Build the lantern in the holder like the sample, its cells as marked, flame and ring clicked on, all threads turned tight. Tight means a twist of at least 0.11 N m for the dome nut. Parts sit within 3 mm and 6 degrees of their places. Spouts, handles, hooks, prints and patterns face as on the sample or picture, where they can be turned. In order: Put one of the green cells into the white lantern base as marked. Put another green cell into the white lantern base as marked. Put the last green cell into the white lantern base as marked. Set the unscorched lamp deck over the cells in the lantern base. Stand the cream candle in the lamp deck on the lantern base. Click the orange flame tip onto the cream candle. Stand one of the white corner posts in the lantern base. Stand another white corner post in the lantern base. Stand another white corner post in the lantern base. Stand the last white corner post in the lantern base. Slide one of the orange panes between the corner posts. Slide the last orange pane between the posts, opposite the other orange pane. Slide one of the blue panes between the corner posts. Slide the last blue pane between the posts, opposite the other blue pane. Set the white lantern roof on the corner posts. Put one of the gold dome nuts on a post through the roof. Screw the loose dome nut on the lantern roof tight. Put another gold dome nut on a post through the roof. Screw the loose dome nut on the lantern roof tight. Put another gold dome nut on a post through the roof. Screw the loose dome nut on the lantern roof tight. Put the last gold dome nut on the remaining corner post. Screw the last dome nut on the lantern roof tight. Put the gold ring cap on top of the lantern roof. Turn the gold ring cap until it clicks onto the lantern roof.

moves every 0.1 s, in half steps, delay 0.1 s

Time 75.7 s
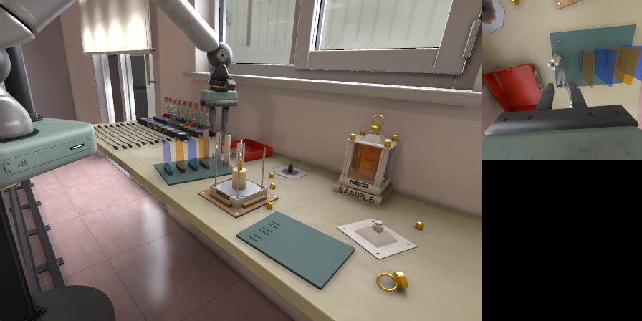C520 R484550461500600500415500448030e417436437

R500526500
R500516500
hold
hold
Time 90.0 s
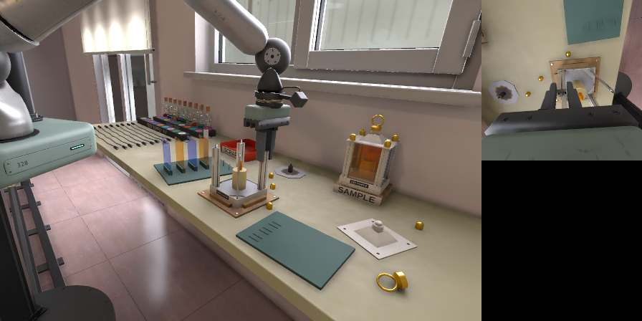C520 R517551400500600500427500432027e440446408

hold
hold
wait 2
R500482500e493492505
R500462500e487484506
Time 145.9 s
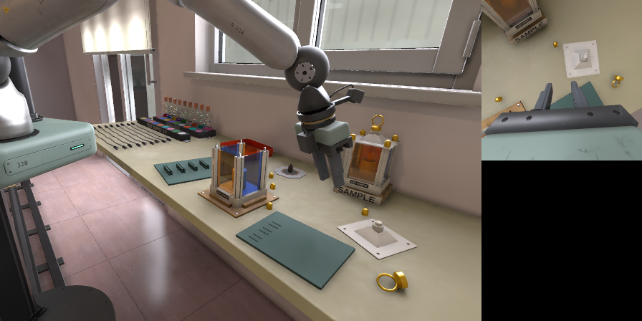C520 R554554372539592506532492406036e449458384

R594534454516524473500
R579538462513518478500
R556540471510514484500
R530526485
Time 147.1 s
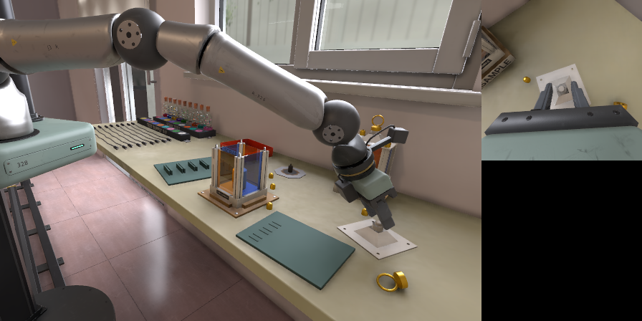C520 R575569362556582508514500401036e458491374

R500514500
R500506500
hold
R500498500500500500464
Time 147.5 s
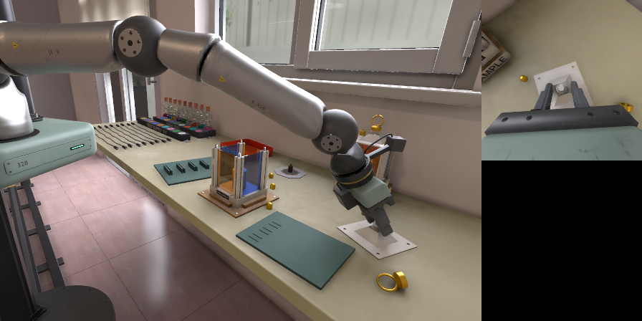C520 R575571362557582508514500401036e458492374

R500500500
hold
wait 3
R500482500
R500460500
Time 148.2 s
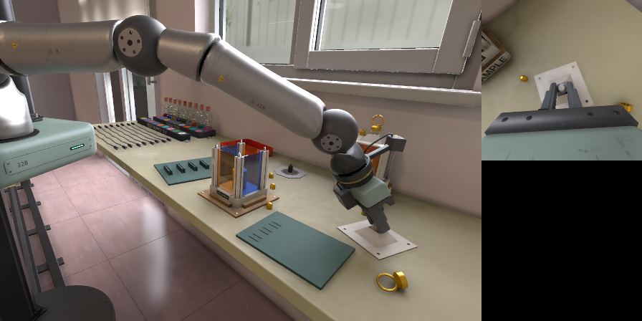C520 R574571362556582508514500401019e458491374

R500428500
R500408500
R500392500
R498392500
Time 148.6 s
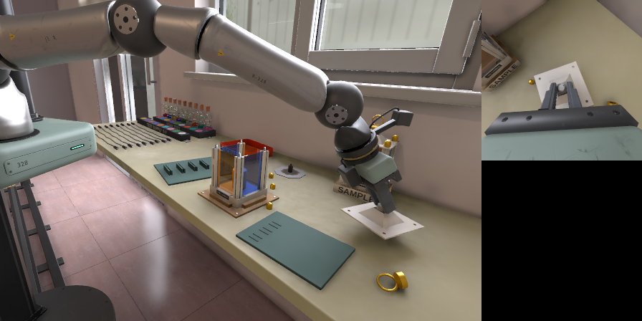C520 R575557362557582508514500401019e457482375

R496396503
R489402508500498500500
R470422519500496500500
R448442530500492500500
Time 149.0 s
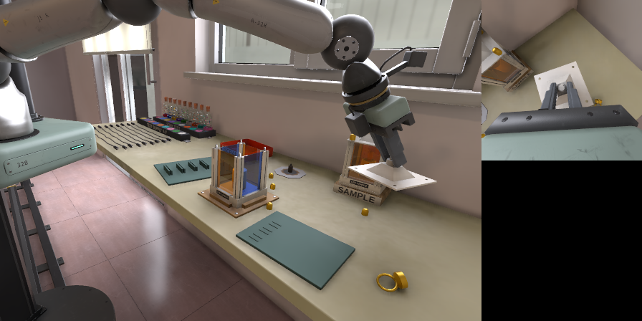C520 R573532363557582508515500401019e451464377

R425460542500490502500
R410470548500488502500
R407476552500486502500
R407480552500486502500
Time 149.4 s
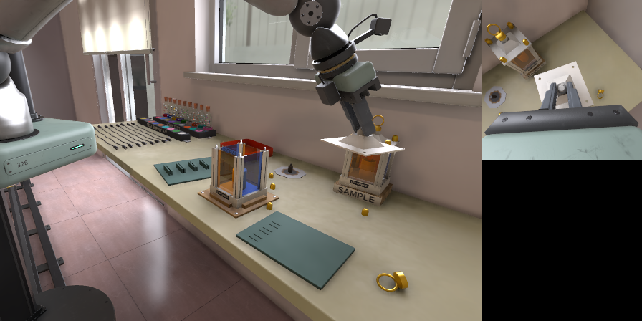C520 R556523372556582513523499403019e437441378

R406480550500486502500
R406478550500486502500e431434510
R407478552500486502500
R407478554500488502500
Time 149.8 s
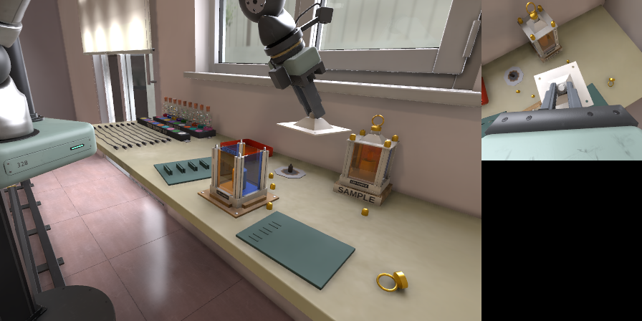C520 R537519382554582518532499405019e426429380

R406478550500488502500
R408480550502486500500
R416488547502488500500
R425500540500490500500
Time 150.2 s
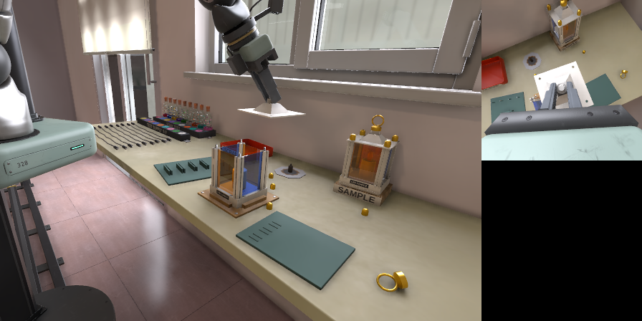C520 R517514394552582523541500409019e410417381

R446522530500492502500
R464544519500494502500
R483566509
R494570503
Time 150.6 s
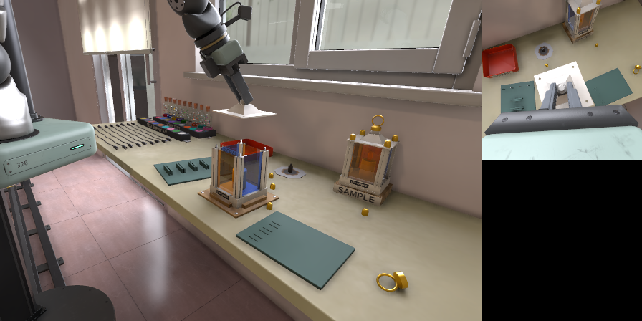C520 R504518401550582526546500411019e403414381

R502556500
R500536500
R500516500
R500504500
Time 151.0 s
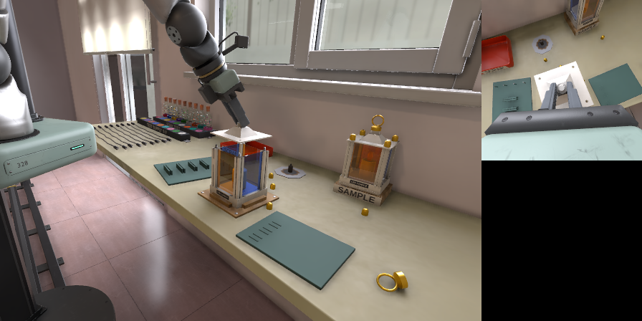C520 R503531401550582526547500412019e411419375

hold
hold
R500502500
R500508500
R502516500
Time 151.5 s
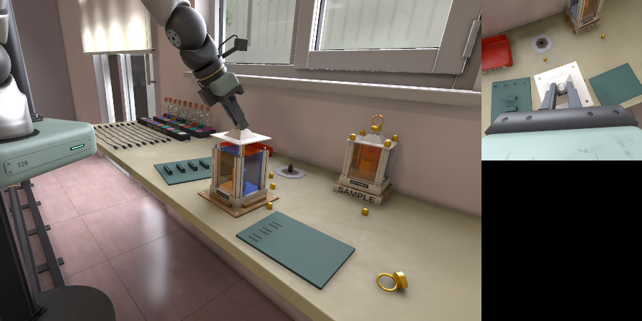C520 R503531401550582526547500412019e411419374

R502522500
R500522500
R498518500
R500516500
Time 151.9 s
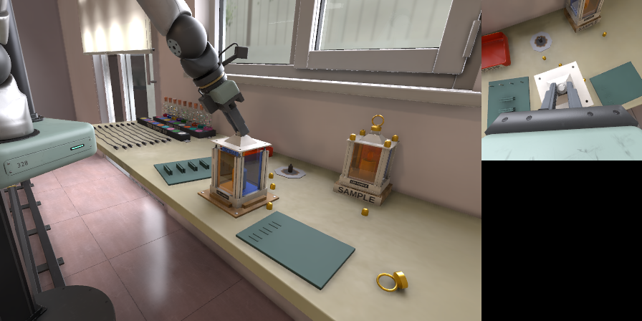C520 R503536401550582526547500412019e414422371

R500514500
R500510500
R500506500
hold
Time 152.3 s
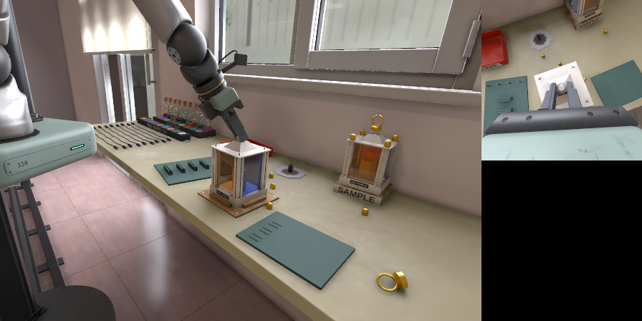C520 R504539401550582526547500412019e416423369

hold
hold
hold
R500502500500500500513
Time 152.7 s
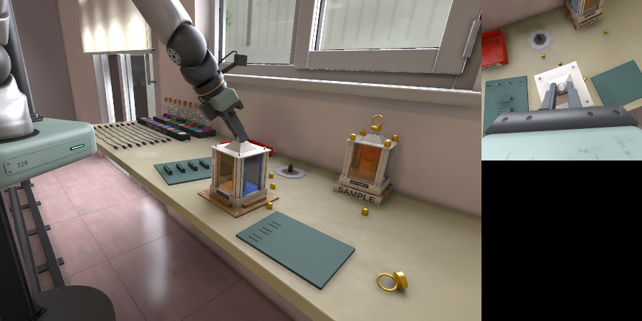C520 R503539401550582526547500412019e416423369

hold
hold
hold
hold
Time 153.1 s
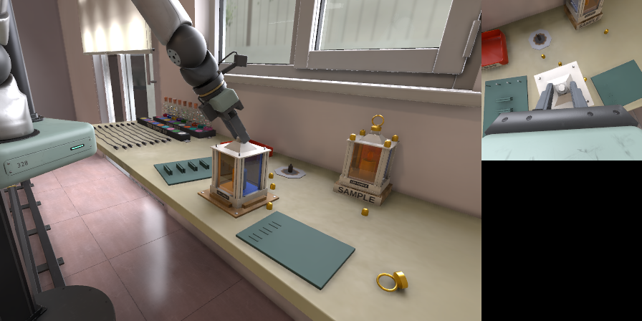C520 R503539401550582526547500412032e416423369

hold
R500476500
R502454500498498498497
R516454498489490496500
R533470493479482493500
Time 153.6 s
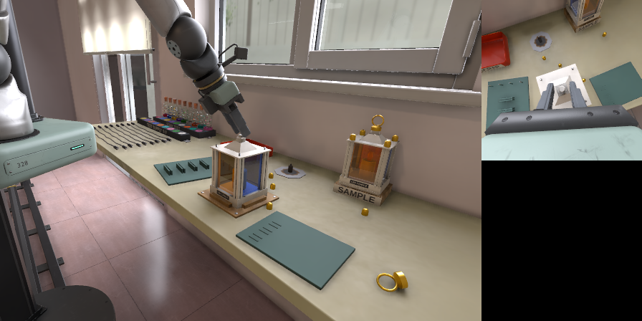C520 R504534401551582526547499412029e413420372

R551494488466472489500
R562518485457466486500
R568530484455462486500
R567530486454460487500
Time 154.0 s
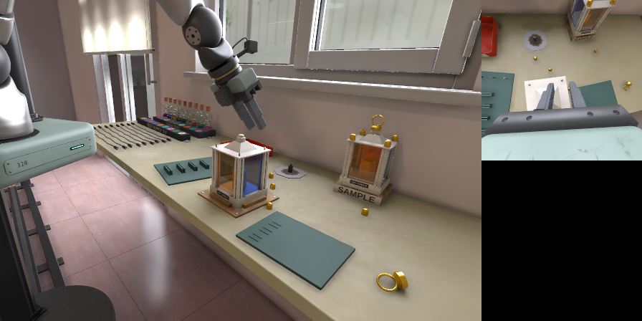C520 R514532399553583517563476426029e417422382

R566530484452462489500
R569530486452462491500
R568530484452462493500
R566530482450464493500
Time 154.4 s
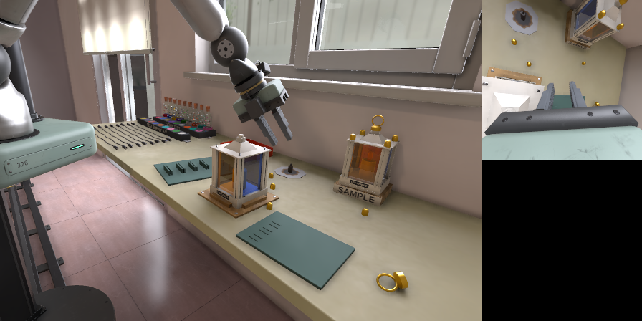C520 R531539395557582502578447467029e431433394

R567530486451464495500
R567530486451462497500
R566530482449464499500e543566554
R566530484450464501500e541572555
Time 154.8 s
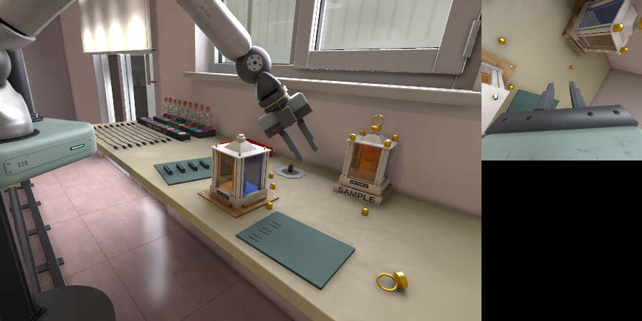C520 R544545392560580490580441506029e438442403

R567528486450464503500e539576545
R566528482450466505500e538580535
R566528484448468506500e536584525
R567530486449468508500e535590515
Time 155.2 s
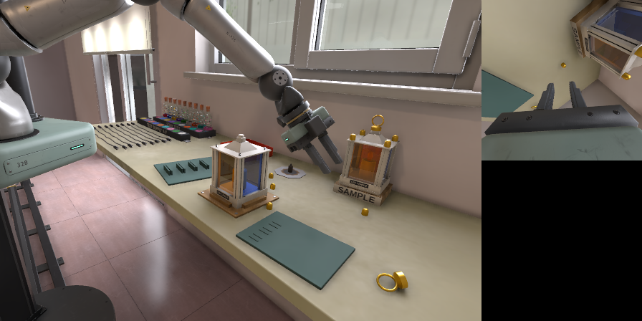C520 R560552388562574475573456553029e449463413

R566530484449468510500e533596505
R564532484451468509500
R556538483457474510500
R547544487465480509500
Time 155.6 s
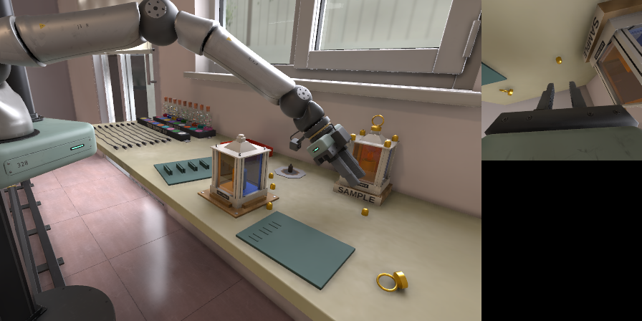C520 R575558385564567464558487580029e456484412

R527548492479488505500
R508546497
R500528498500500498500
hold
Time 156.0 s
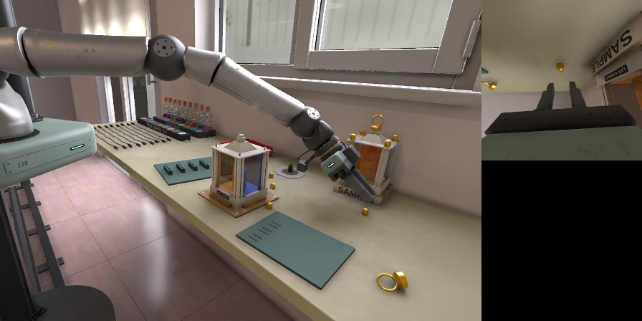C520 R580568384565565459553501585029e457497409

hold
hold
R500516500
R498530500
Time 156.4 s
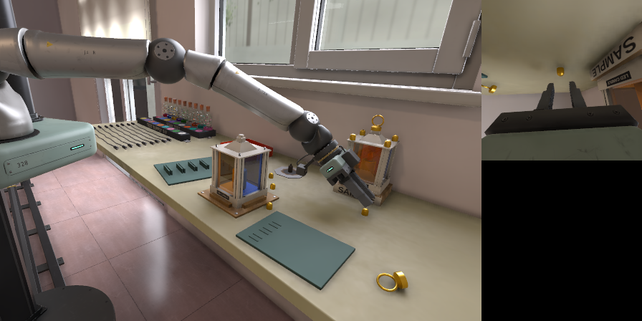C520 R580570384565564460553500585029e458498409

R498532500
R500524500
R500514500
hold
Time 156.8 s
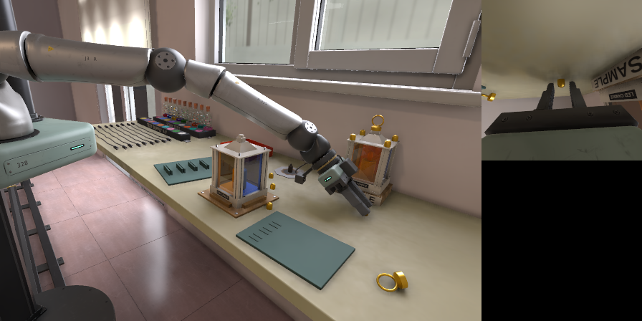C520 R579575384565564460553500585029e458502409

hold
R500498500500500500471
hold
R500500500
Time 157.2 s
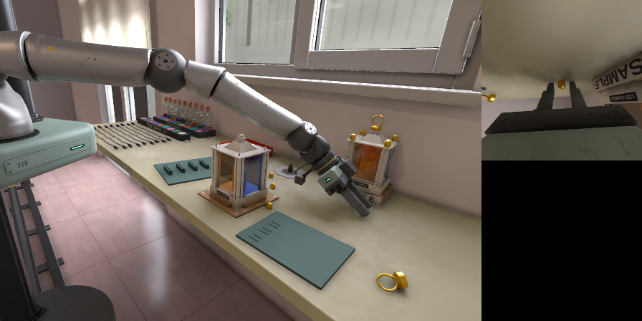C520 R579575384565564460553500585029e458502409

hold
hold
hold
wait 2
R500478500
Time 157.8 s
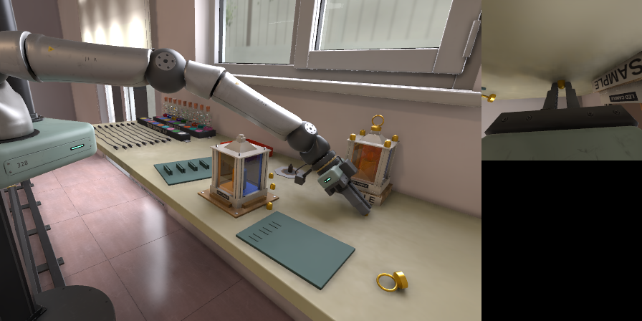C520 R579575384565564460553500585014e458502409

R498454500
R482436505500498500500
R461432508500496502500
R435438514500492502500
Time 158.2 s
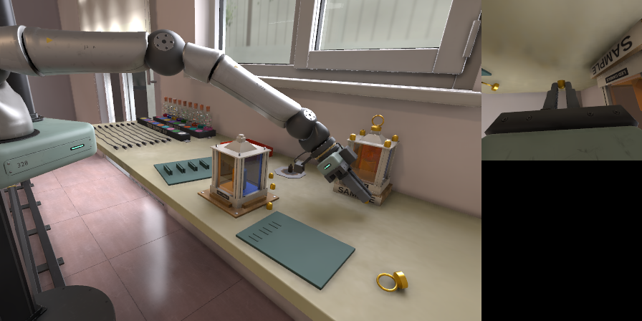C520 R577565384566564460552500586014e457493412

R416450517500490502500
R408458518500490502500
R407458516500488502500
R407458516500488502500
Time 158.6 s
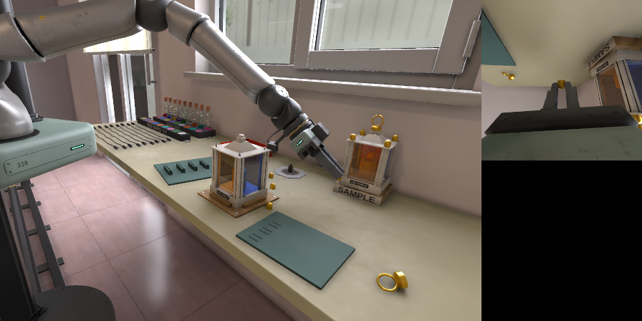C520 R556552389569565467543500590014e443463427

R407458516500490502500
R408458518500490502500
R410458518500488502500
R409458516498488500500e431438525
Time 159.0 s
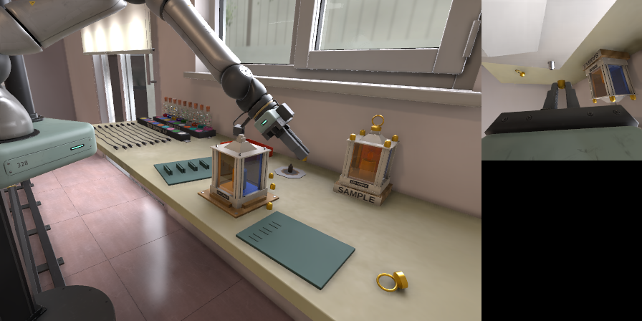C520 R535543392571566474535499594014e429448436

R409458516498490500500e428440521
R410458518500490500500e426444517
R410458518500488500500
R409456516498488500500
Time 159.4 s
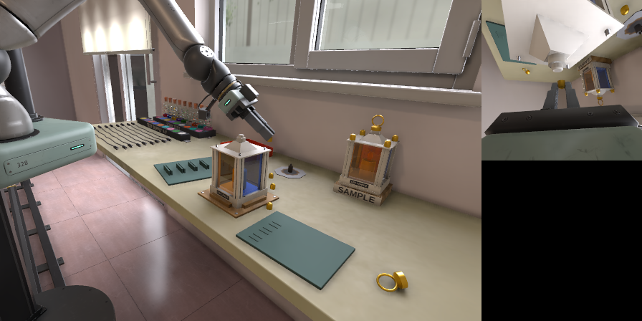C520 R517534396573565479528499596014e417438439

R410456518498488500500
R412460517500488498500
R419468514500490498500
R437492511498492498500
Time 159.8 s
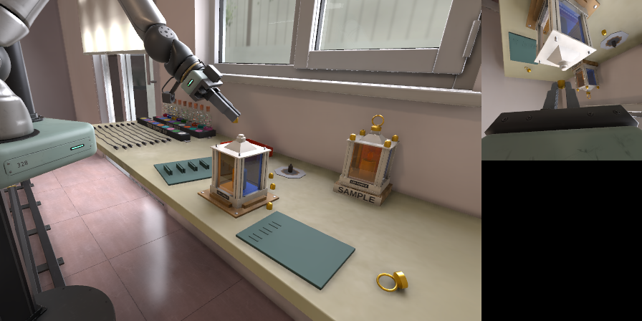C520 R495525400575564487518499598014e394424439

R457520508498494500500
R477546506
R492560501
R500552500
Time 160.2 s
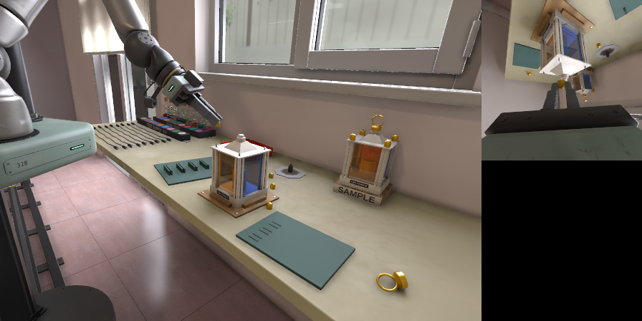C520 R489533401576564488516500599014e395430447

R500534500
R500516500
hold
R500500500
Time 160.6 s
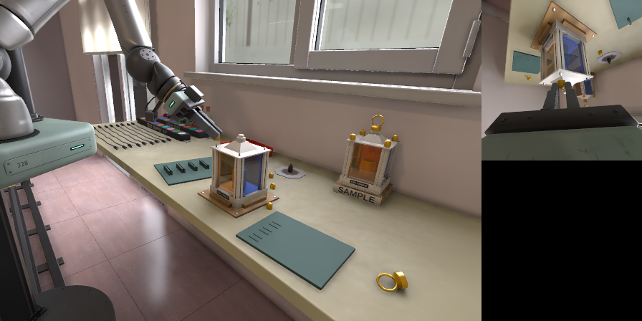C520 R489538401576564488516500599014e398435450

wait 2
R500504500
R500512500
R500514498
R500514498
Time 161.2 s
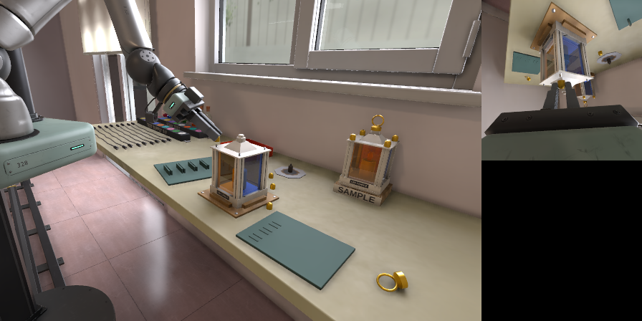C520 R489539401576564488516500599014e399436451

R500510500
R500506502
R500504500
hold
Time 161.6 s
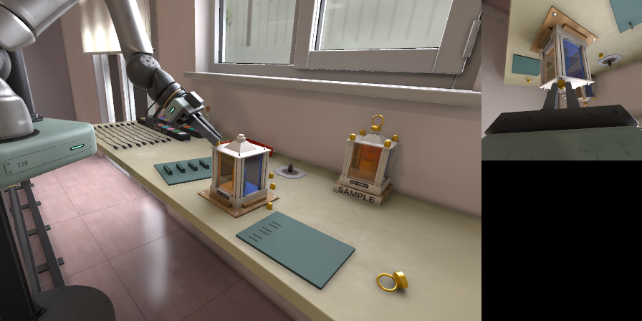C520 R489541401576564488516500599014e400438452

hold
hold
R500500500500500500513
hold
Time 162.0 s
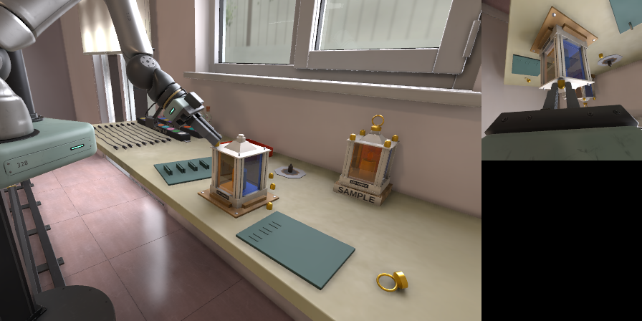C520 R489541401576564488516500599014e400438452

hold
hold
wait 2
R500476500
R500458500501500506497
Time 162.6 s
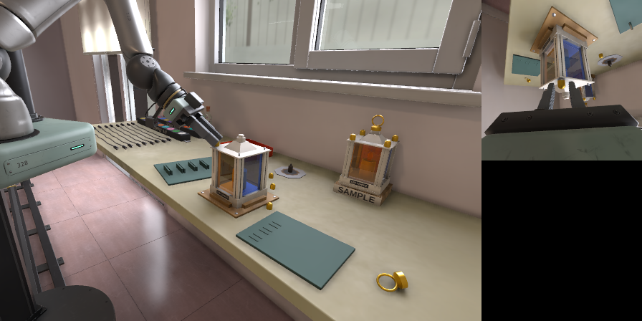C520 R489539401576564488516500599027e399436451

R498472500506500523500
R500496500508500537500
R502500498505500534500
R500496498503498520500
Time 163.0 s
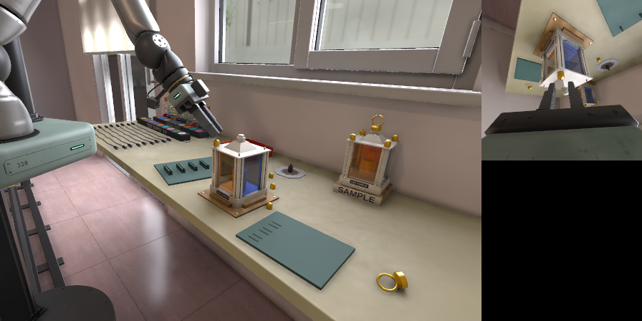C520 R489536401560579491516500599024e400420426

R498500502502500514500
R498504502502500514500
R500502500502500514500
R500502498502500512500
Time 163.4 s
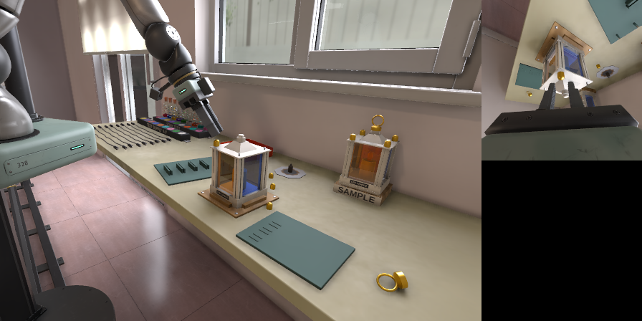C520 R489536401553584491516500599024e402416413

R500500500502500512500e517494423
R500502502502500512500
R500500500504500512500
R499504504505498519500
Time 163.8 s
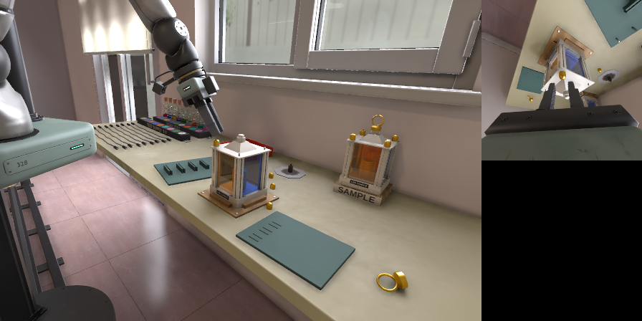C520 R489536401544589492516501599024e405415395

R498506500506500529500
R498506500507500535500
R498506502508500537500
R496506501506500542500
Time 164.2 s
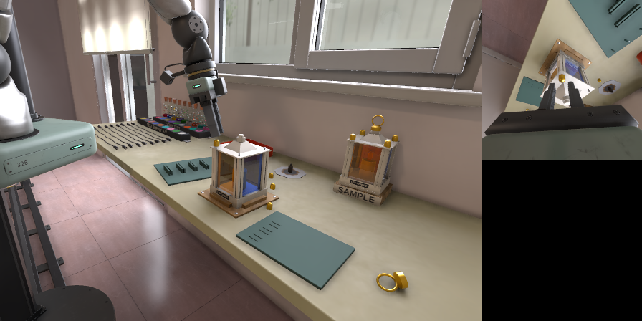C520 R489537401524597496516500599024e410417385

R496510503505500536500
R498514502506500523500
R498518500504500514500
R500520498501500506500
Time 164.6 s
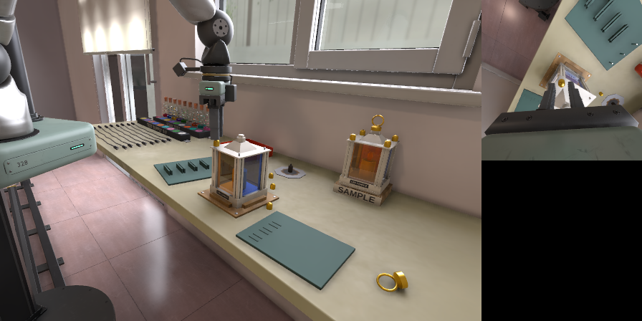C520 R488540401502600500516500599024e420424378

R500518500
R500512500
R500506500
R500502500
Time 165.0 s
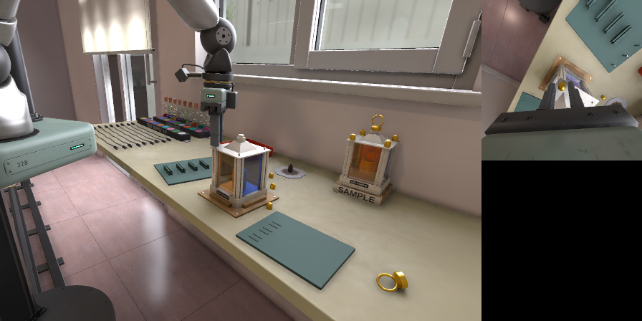C520 R488543401500600500516500599024e422426378

hold
hold
R500500500500500500476
hold
hold
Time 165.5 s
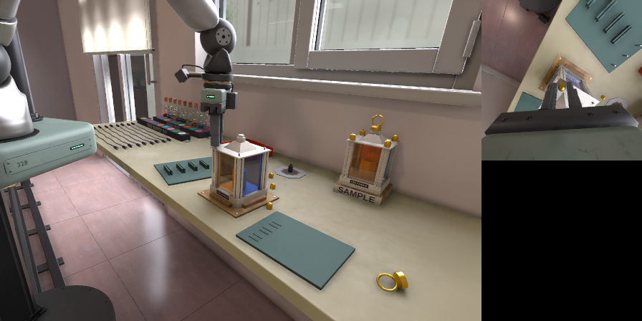C520 R488543401500600500516500599014e423426378

hold
R500500500500510500500
R500500500500550500500
R500502500500590500500
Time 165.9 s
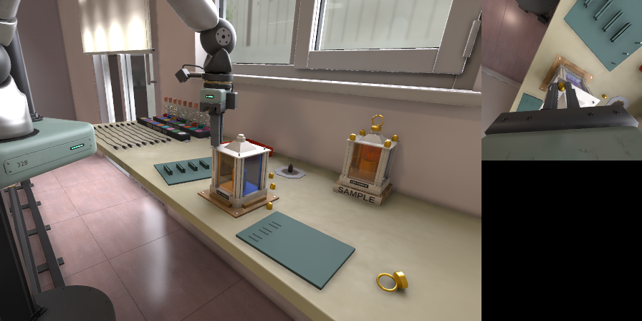C520 R488543401500600500532500595014e422426379

R500502500500606500500
R500502500500610500500
R500502500500610500500
R500502500500610500500
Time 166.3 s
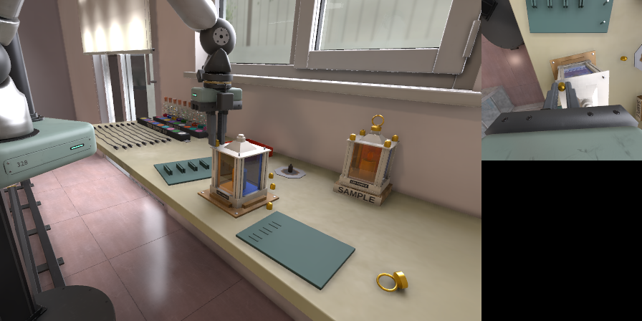C520 R488543401500600500587500550014e422425384

R500502500500610500500
R500502500500608500500
R500502500500608500500
R502502500500610500500
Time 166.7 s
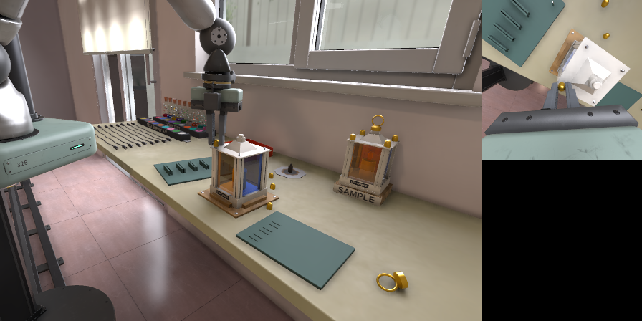C520 R488543401500600500595500470014e421424391

R502502500500610500500
R502502500500610500500
R500502500500610500500e498504539
R500502500500610500500
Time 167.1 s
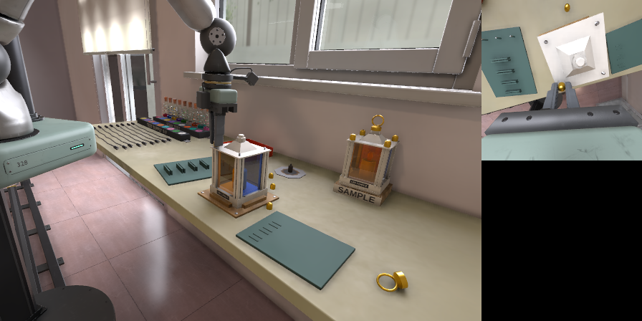C520 R488543401500600500541500409014e420424398

R500502500500608500500
R502502500500608500500
R502502500500610500500
R502502500500610500500
